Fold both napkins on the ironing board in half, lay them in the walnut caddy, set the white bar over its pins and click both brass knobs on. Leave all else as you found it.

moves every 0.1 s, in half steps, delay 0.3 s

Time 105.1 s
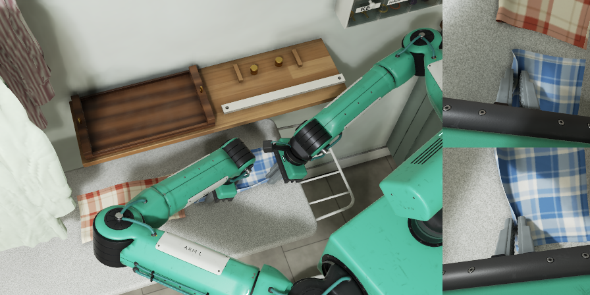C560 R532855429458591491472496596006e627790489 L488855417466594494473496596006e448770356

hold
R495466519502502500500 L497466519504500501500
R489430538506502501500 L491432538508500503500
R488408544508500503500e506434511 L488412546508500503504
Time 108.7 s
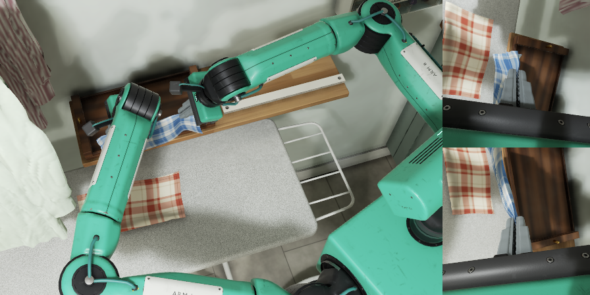C560 R475789441451586516472466590002e585748474 L433789427458588520471466589002e443746324

R490498544507500503500 L490498544505502503500e503496538
R476500588511500505500 L476500588511502505500e508496572
R470502613511502505500 L470502613511500505500
R470504613513500504500 L468502614513500506500
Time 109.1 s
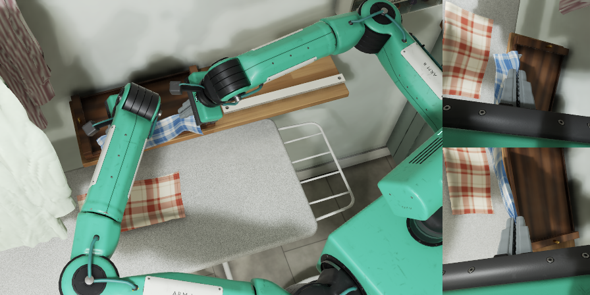C560 R475789442451585517471466590002e585748474 L433789428458588521471465589002e443746324

R469500607513500506500 L469498609515502506500
R470498601513500506500 L471498605515502506500
R472504599513500506500 L470502603513502506500
R475514592513500506500 L475514594513502506500
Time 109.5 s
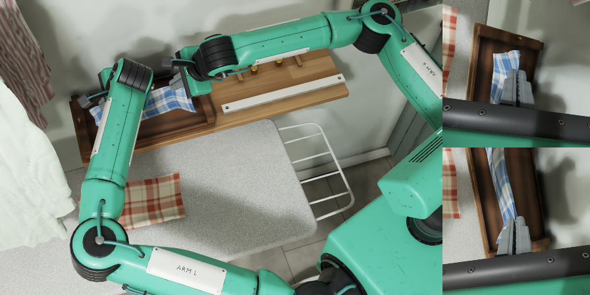C560 R468790465449582524473457586002e586750475 L425791451455585527472458586002e445746340

R486540557511502505500 L486538559511502505500
R498560514508502503500 L498558516508500503500
R507568479506500501500 L507566481506500501500
R511560464504500501500 L513562464504500501500
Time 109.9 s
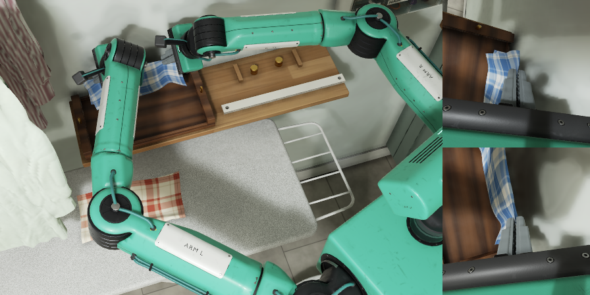C560 R462793485446578531474450582002e585753474 L419793472453581535474450583002e450750357

R516558455504500501500 L518558455504502501500e482522462
R519552451504500501500 L519554451504500501500
R519548451502500502500e498518500 L519548451504500501500
R517542451502500502500e498512498 L519542451
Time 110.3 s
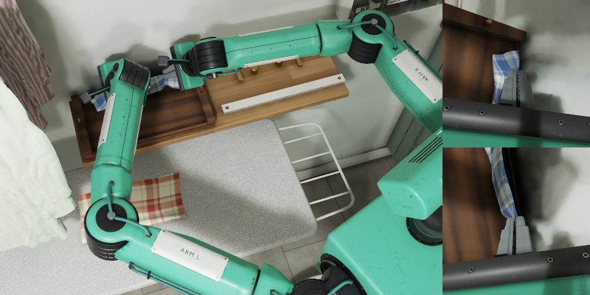C560 R463807481445576534475446580002e585759475 L420807468452579538475446580002e448756354

R518538453502500502500e493514497 L518538453502500500500
R518536453502500500500e493522497 L518536453502500500500
R518532455502500500500e491520495 L518532455
R518532457502500500518 L516530459502500500518
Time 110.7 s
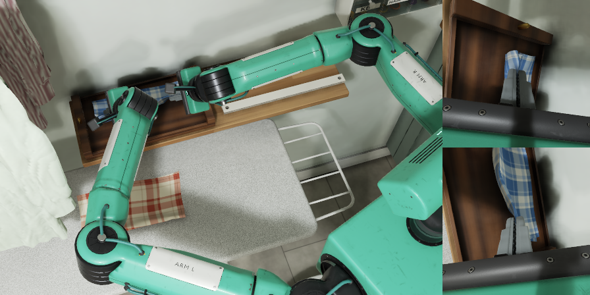C560 R466818471444575536476444579002e586763476 L424817457451577540476444579002e444760344

R510518474 L510518474
hold
R504498499
hold
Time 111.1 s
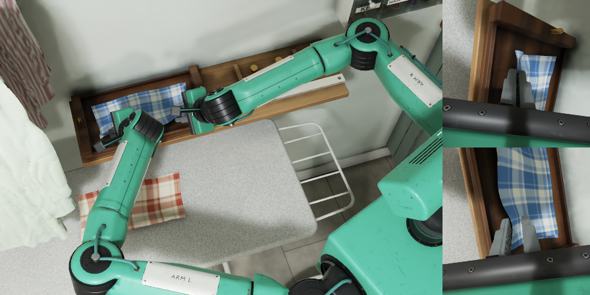C560 R469825462444574537476443578020e585766476 L426824449451577542476442578012e442763336

R504498499
hold
hold
hold
hold
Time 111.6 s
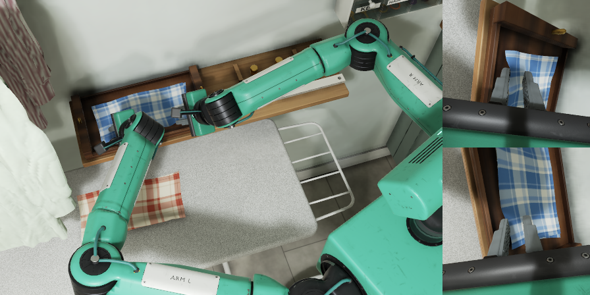C560 R469825461444574537476443578020e584766475 L426825448451577542476442578020e442763335

R505496503 L504496501
hold
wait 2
R508472483496500499500 L508472485494500499500
R510444468488498498500 L510444470488500498500
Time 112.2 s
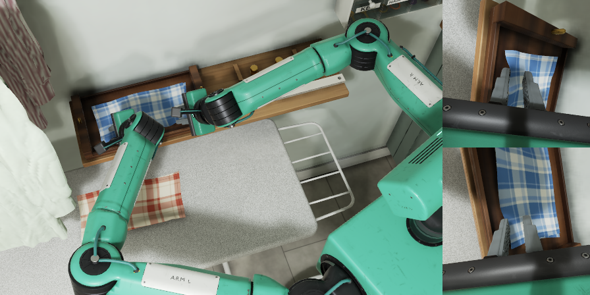C560 R469825462444574537476443578020e585766476 L427825449451577541476443578020e442763335

R512430468479498495500 L512428468479500495500
R514436470471500492503 L512434468471500492503
R523456452468500490500 L517454449468498490500
R534480426470500490500 L523480424468498490500
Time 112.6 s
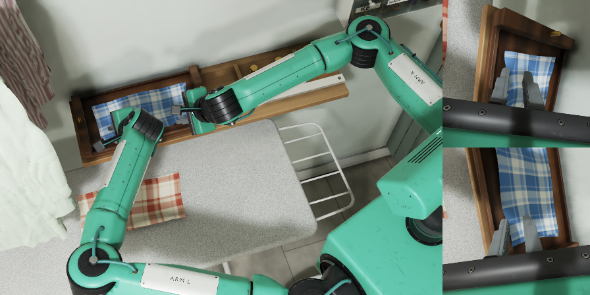C560 R470819459445576534475446580020e585764476 L427819446452579538475446580020e442760333

R539502406475500492500 L522500402473500492500e496488456
R536516396479500493503 L519514392479500493503e495494440
R524534398481500495500 L509532394481500495500
R505546404483502494500 L496548402481502495500
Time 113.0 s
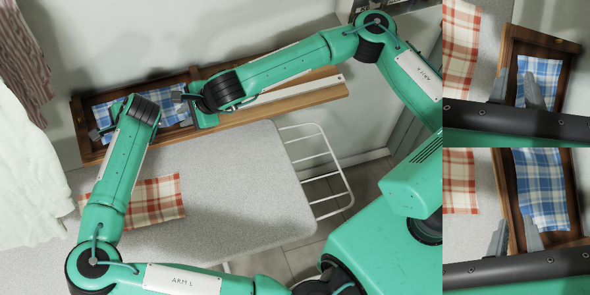C560 R474810449450585517472466590023e587761477 L431810435457588520472466590023e442754331

R484558415483502494500 L478560416483502494500
R471566423485504496500 L467566426485502494500
R465570428487504496500 L462568433487502496500
R462568429488502498500e448546449 L460568433488504498500
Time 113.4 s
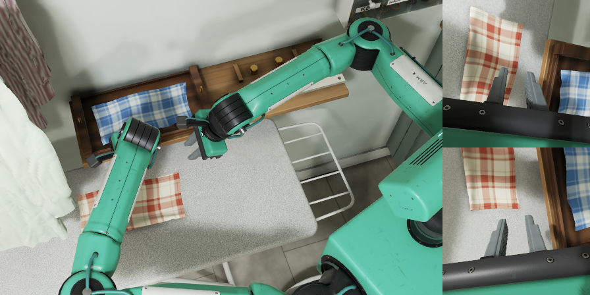C560 R478816427454589505471480594026e582766474 L432816413461592508472480594026e441755317

R462566429488502498500 L460568433488504498500
R466562434490504497500 L463562441488504498500
R480540458 L478540461
R494512487 L494512487498500498500
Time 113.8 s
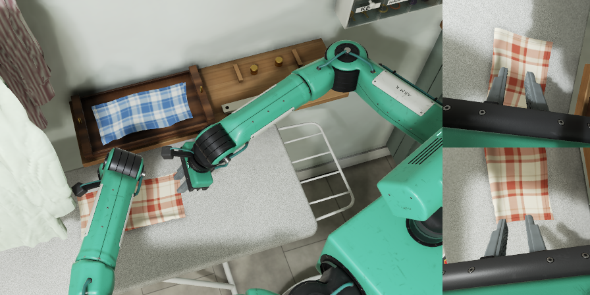C560 R470831411457590496473491596026e572776465 L423831398464593499474491596026e441760307

R502498502498500502500
hold
hold
hold
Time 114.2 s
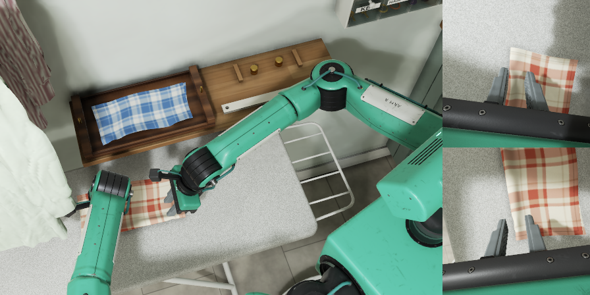C560 R465840402458591493475496597026e566781457 L417840390466594495475496597026e442763303

hold
hold
R504496499 L504496499
hold
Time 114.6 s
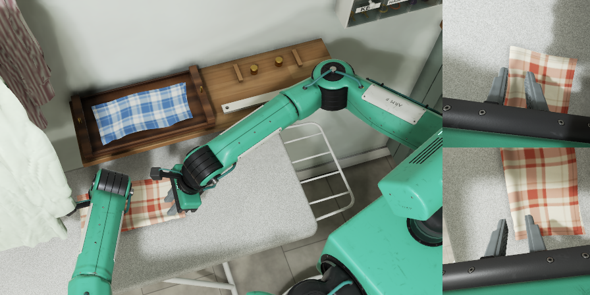C560 R465840402458590492475497597026e566782457 L418840390466594495475497597026e442763303

hold
hold
R502516498 L502514500
R500546498 L500542500
R500566498 L500562498
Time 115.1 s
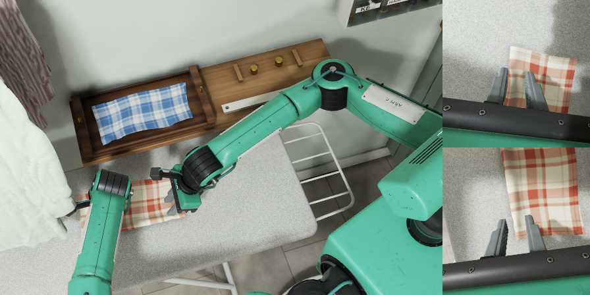C560 R465840402458590492475497597026e566782457 L418840390466594495475497597026e442763303

R498566500 L498564498
R500552500502502500500 L500550498
R502534498 L502532500500502502500
R504518497500500500500 L504516499
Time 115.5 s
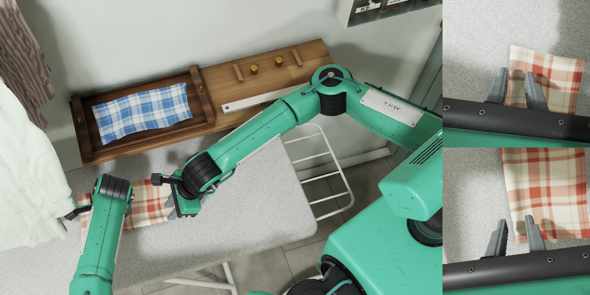C560 R465848402458590492475497597026e566786456 L417848390466594494475497597026e441766305

R504514499
R504510499 L502508498
R504508499 L502506498
R502506502502500498495 L502504502500500498495
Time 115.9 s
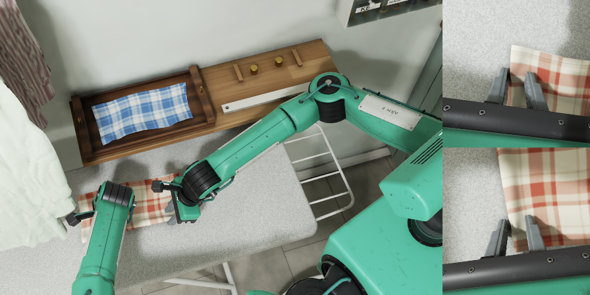C560 R464855402457590493476496597025e565790454 L417855390465593495476496597026e441768306

R501504506 L501504506
R500504512500500498495 L499504510500500498495
R498502516 L500502512500500498495
R500502514500500500495 L499502510498500500495
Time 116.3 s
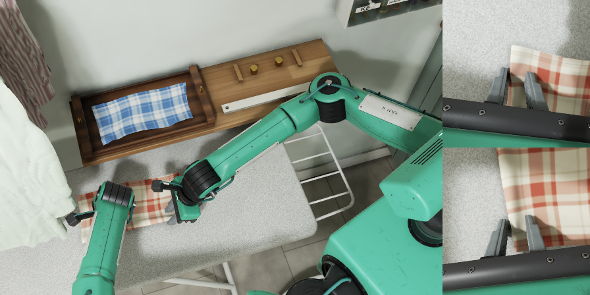C560 R464855402458590493475496597022e565790454 L417855390465594495475496597023e441768306

L501502506498500500495
R503502504502500500497 L502502502500502500497
L502502500500502500497
R503504504500500500497 L502502498500500500500
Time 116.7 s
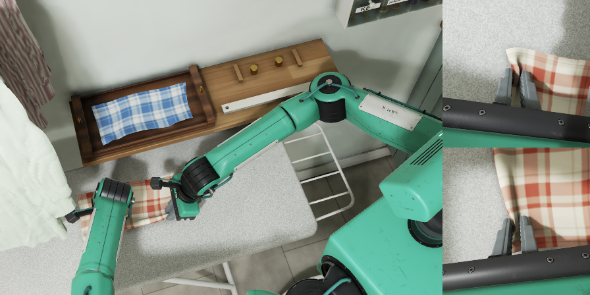C560 R464855404458590492475497597012e566790455 L416855392466594495475496597012e441768309

L504502497500500500497
R503504504500502498497
hold
hold
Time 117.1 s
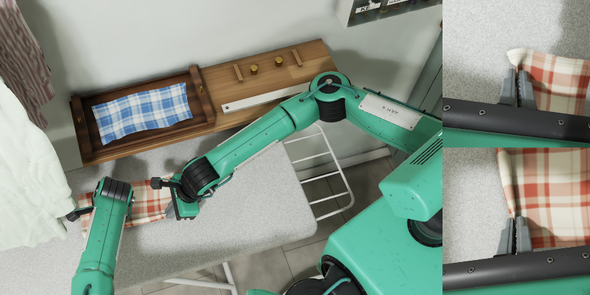C560 R464855404458590493475496597003e566790455 L416855393465594495476496597005e441768309

R499470520504500501500 L498470514502500500500
R493436537508500501500 L495438533504498499504
R490414544508500501504 L494418543506498501500
R494412541508500503500 L494416543508500503500
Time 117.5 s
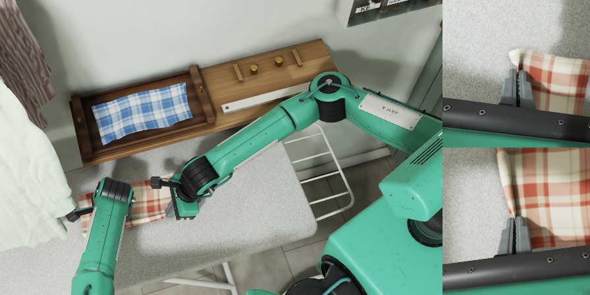C560 R464855404458591492476497597002e566790455 L416855392465594495476496597002e441768308

R494412541508500503500 L492414542508500503500
R492412544510500503500 L492412542508500503500
R490410546510500503500 L490410546510500503500e501468520
R493408548510500503500 L493410548512500502500
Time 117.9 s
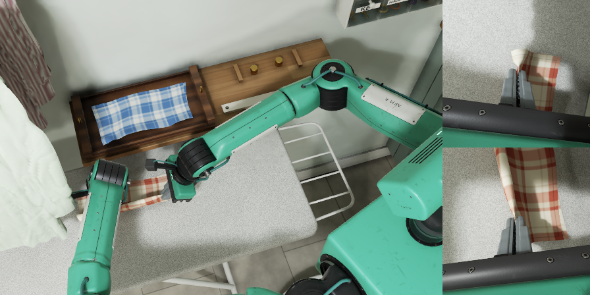C560 R461841413457590498476491597002e566781458 L414840400465594499475492597002e441764311

R503410548513500504500 L503408546513498504500
R515410546513500504500 L516410544511498505500
R533414544513498504500 L534414542511498505500
R547418544512496502500 L548418540513496504500
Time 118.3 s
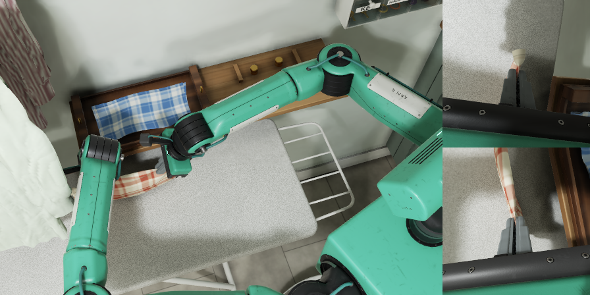C560 R459822422456590504476484596002e567769461 L412822410464593506476484596002e441758314

R557422542510496503500 L558424536513496504500
R559426542510496503500 L559424534510496503500
R561426542510494503500 L561426534510496503500e507468533
R556430538510496503500 L557430532510496503500e508464529
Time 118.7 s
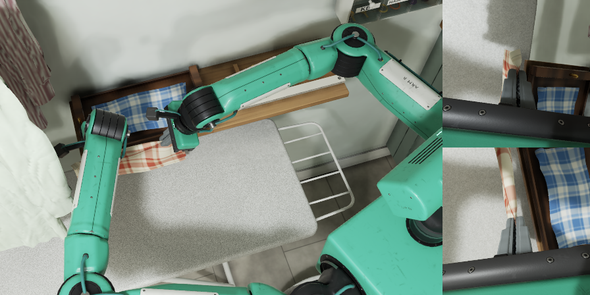C560 R464804432453588512475474593002e574758467 L418804419461591513474475593002e441753318

R536456523506498501500 L537456519e505480521
R513484506 L515484506
hold
R500500498
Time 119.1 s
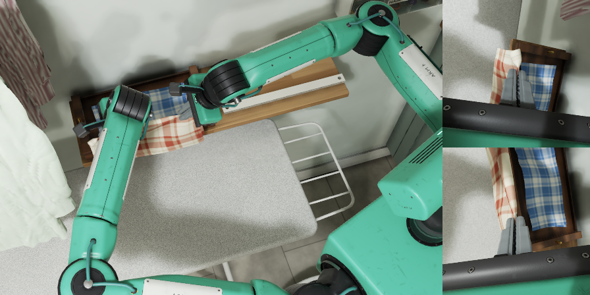C560 R476789441451585517473466590002e586749474 L430789426459589519472467590002e443746323

hold
hold
R508496501 L508494501
R508498503 L508496501
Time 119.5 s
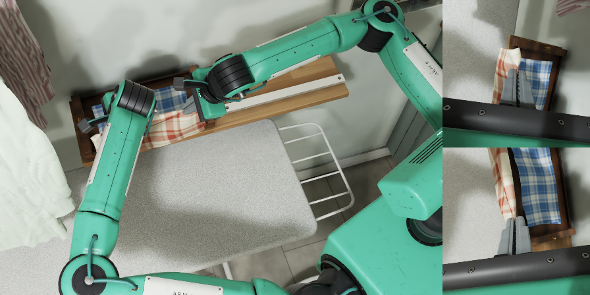C560 R477787442451585517472466590002e587748475 L431787427459589520472467590002e443745324

hold
hold
hold
hold
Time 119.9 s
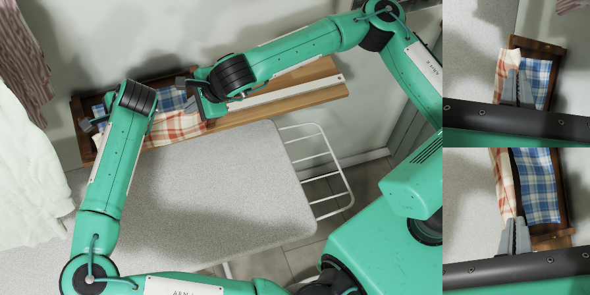C560 R478787443451585517472466590002e588748475 L432787427459589520472467590002e443745324

hold
hold
hold
hold
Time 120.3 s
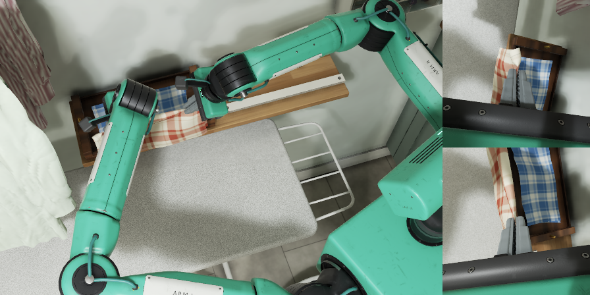C560 R478787443451585517472466590002e588748475 L432787427459589520472467590002e443745324

R490496542507500503500 L488496542507500503500
R474496585511500505500 L474496587511500505500
R467498610511500505500 L467498610511500505500
R467500610511500505500 L465500612513500506500
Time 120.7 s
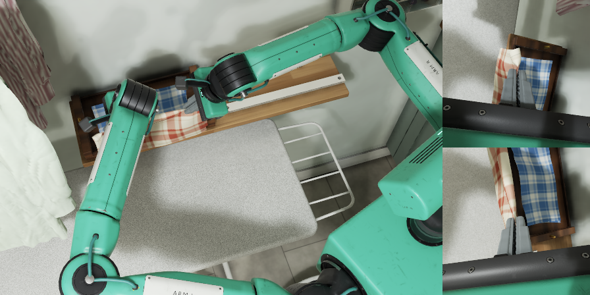C560 R478787443451585517472466590002e588748475 L432787427459589520472467590002e443745324

R468496604513500504500 L467496606515500506500
R467494598513500504500 L468494602515500506500
R467496598513500506500 L468494602515500506500e529506591
R471504595513500506500 L470502599513500506500
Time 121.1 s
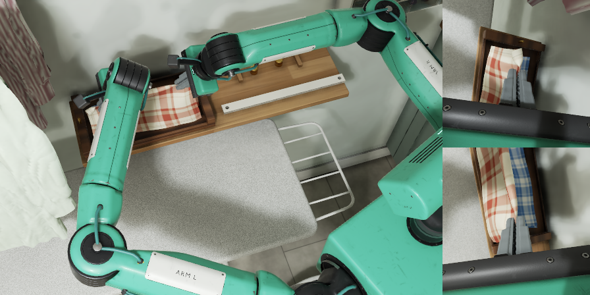C560 R471787463449583523473459587002e588750476 L425787448457586526472460587002e445746340

R482528569511500505500 L480526570511500507500
R493552533508500503500 L493554533509500505500
R502564498507500503500 L502566498507500503500
R508562475 L508564475504502501500
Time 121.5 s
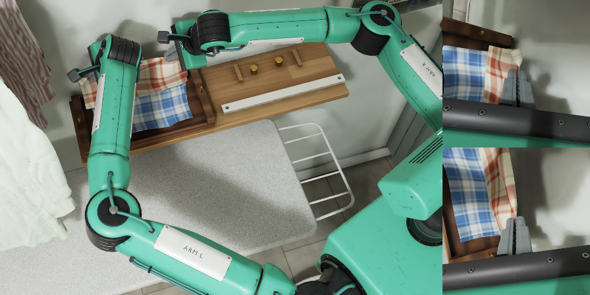C560 R464787484447579530474451583002e586752475 L418787469454582534473451583002e451747358

R514558460504500501500 L514558460504502501500
R518554453 L517554451504500501500
R519548449504500501500 L519548449
R519546449 L519544449502500500500
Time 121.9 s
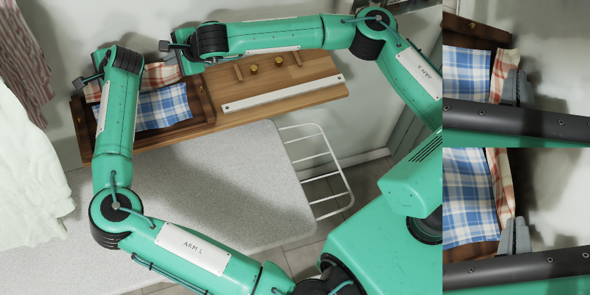C560 R463800486445577533475447581002e587758476 L417800472452579537475447581002e449754357

R519540449 L519540451504500499500
R517536451502500500500 L517536451
R518534453 L518534453502500502500
R518534455502498500500e493514497 L518532455
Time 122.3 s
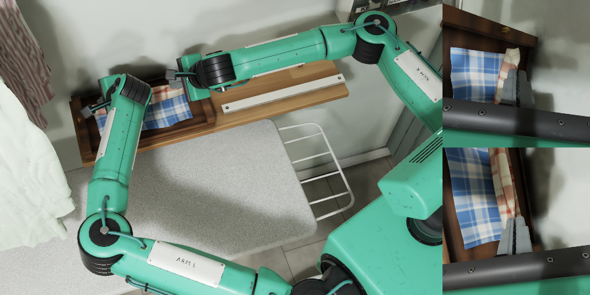C560 R466811476444575536475444579002e588763477 L420811461451578539475444579002e445759346

R518532457e493512497 L518530457
R514526460502500502518 L516526459500500500518
R510516474 L510518474
L505504491
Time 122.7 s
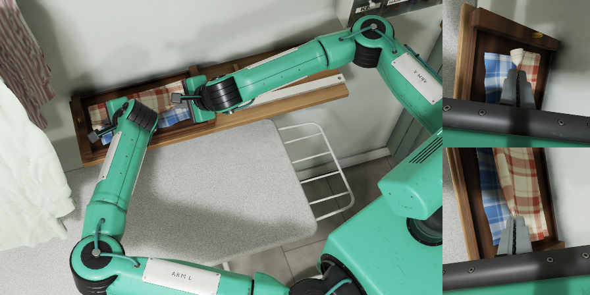C560 R470819466444575536475443578002e587766477 L423819451451577541475442578002e442762337

L504498499500500500500
hold
hold
hold
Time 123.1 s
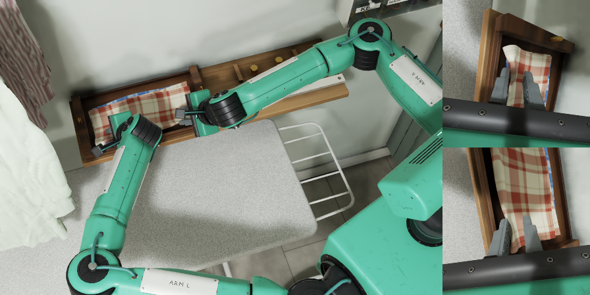C560 R471823460444574537475442578020e587768477 L425823446451577541475442578020e441764332

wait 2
R500498498 L500498500
L498498498
hold
R502498500
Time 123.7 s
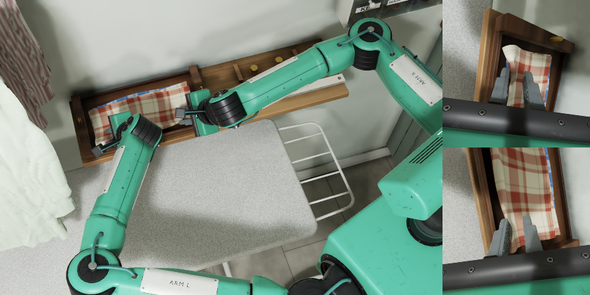C560 R471823460444574537475442578020e587768477 L425823446451577541475442578020e441764332

hold
R504496499 L504496499
R508474489494500499500 L511474490496500499500
R515446476487500496500 L517446477489500495500e501464496
R520430473479500493500 L519428475479500493500e505452509
